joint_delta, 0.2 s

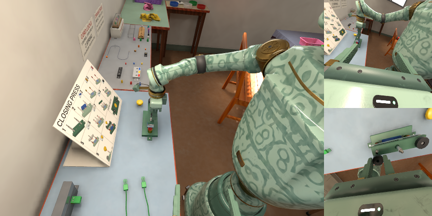R joints 53 42 -52 103 107 -128 -87, 459 -240 143, 0 0 -100, 0 -100 0, 29. L joints 18 37 0 114 154 -107 162, 358 172 315, -14 -97 -18, -99 12 10, 110. Torso joints 378. Base. Camera 503 326 738, -10 -71 -70, -99 4 10

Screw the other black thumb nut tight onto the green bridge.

R501495502489495502492494 B500500500
